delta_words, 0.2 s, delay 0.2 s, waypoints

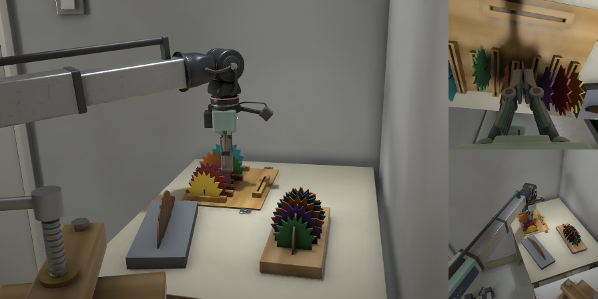R -5 343 1032, 0 100 0, -8 0 -100, 2. Base. Camera 401, -1 28 96, 100 3 0

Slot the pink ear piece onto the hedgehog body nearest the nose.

R left 5 up 72 near 9 tipaway 1 ccw 1 close 2 B501500500
